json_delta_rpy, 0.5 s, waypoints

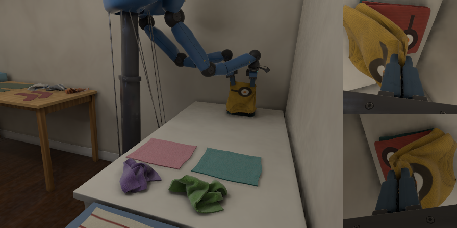R 677 -272 1029, 36 29 -89, -66 -60 -46, 7. L 588 -175 1030, 48 14 -87, 66 60 46, 7. Base. Camera -590 -1511 1287, 44 85 -28, 89 -45 2

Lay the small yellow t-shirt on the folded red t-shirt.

{"right": {"position": {"x": 65.3, "y": 60.3, "z": -84.9}, "rotation": {"roll": -2.0, "pitch": 2.1, "yaw": 0.6}, "grip": 0.06}, "left": {"position": {"x": 63.2, "y": 59.3, "z": -84.8}, "rotation": {"roll": -2.4, "pitch": 2.1, "yaw": 0.5}, "grip": 0.05}, "base": {"forward": 0.1, "left": 0.0, "turn_left": 0.0}}
